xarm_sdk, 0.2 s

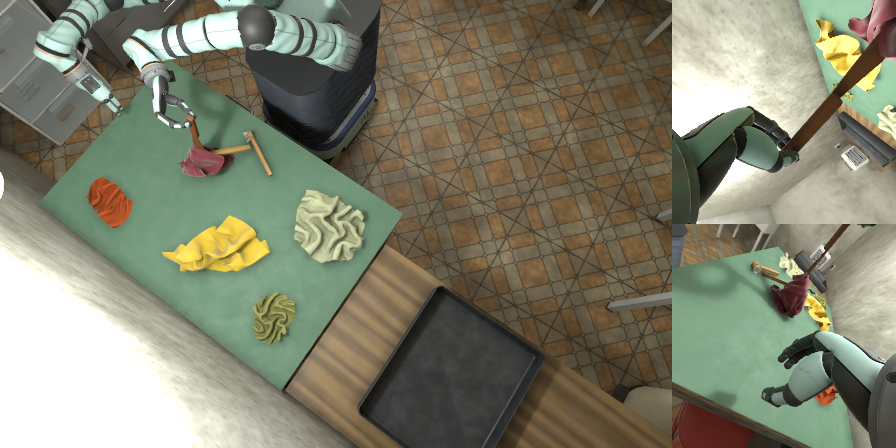R 637 -245 92, 0 0 -100, 18 98 0, 40, tips 13 13 105, 18 66 105, 3 66 105. L 592 87 291, -14 98 -14, -99 -14 0, 7, tips 13 -30 104, 17 -50 105, 5 -49 105. Base. Camera 797 667 1245, -20 -15 -97, -57 82 -1
right.set_servo_cartesian([637.2, -244.7, 91.6, 180.0, 0.0, 169.7])
right.set_gripper_position(425)
right.move_thumb(12.7, 12.6, 104.5)
right.move_index(17.7, 65.5, 105.4)
right.move_middle(3.3, 65.6, 105.4)
left.set_servo_cartesian([592.5, 87.5, 291.0, -179.3, 81.9, -81.1])
left.set_gripper_position(69)
left.move_thumb(13.2, -30.3, 104.2)
left.move_index(16.6, -49.6, 105.1)
left.move_middle(5.0, -49.2, 105.3)
base.move(0.0, 0.0, 0.0)

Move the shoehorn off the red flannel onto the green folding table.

right.set_servo_cartesian([637.0, -244.7, 92.2, 180.1, 0.0, 169.6])
right.move_thumb(12.6, 12.7, 104.5)
right.move_index(18.2, 65.7, 105.1)
right.move_middle(3.2, 66.4, 105.0)
left.set_servo_cartesian([591.7, 87.2, 282.8, -179.2, 81.9, -81.0])
left.set_gripper_position(0)
left.move_thumb(15.4, -62.1, 87.3)
left.move_index(16.7, -28.4, 95.1)
left.move_middle(4.3, -38.0, 99.3)
